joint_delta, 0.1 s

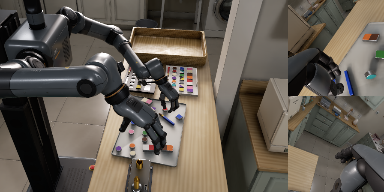R joints 40 123 -34 92 -71 63 -163, 503 -486 451, 0 0 -100, 94 -35 0, 96, tips 17 -13 122, 29 106 123, 6 107 125, -18 107 121. L joints 44 43 -61 101 38 -54 36, 599 45 85, 0 0 -100, -84 54 0, 17, tips 17 -29 123, 25 -63 124, 6 -63 124, -13 -40 66. Torso joints 695. Base. Camera 534 -1025 1033, -4 77 -63, 100 7 2

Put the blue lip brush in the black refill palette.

L471457510500369405676501t500500501i500499501m500499501r500500501 B500500500
